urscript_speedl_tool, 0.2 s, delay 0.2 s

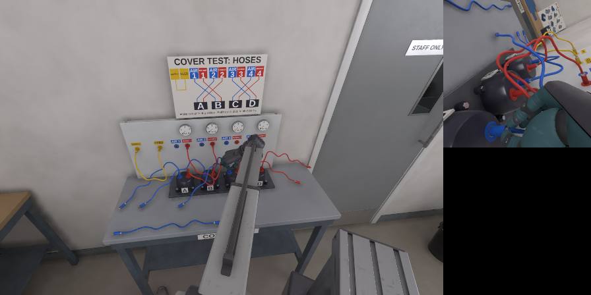R 46 725 842, -6 92 38, -99 0 -16, 10, tips 22 40 121, 23 58 122, 4 74 123, -13 75 119, -25 74 108. Base. Head -64 35. Camera 1696, 0 58 82, 100 0 0

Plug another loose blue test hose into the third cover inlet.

speedl(in_tool([-0.002, -0.002, 0.004, 0.00, 0.00, 0.00]), a=5)
rq_move(155)
set_thumb([-0.002, -0.003, -0.004])
set_index([-0.005, 0.028, -0.002])
set_middle([0.000, 0.000, 0.000])
set_ring([0.000, 0.000, 0.000])
set_little([0.000, 0.000, 0.000])
set_base([0.000, 0.000, 0.00])
set_head([0.00, 0.00])
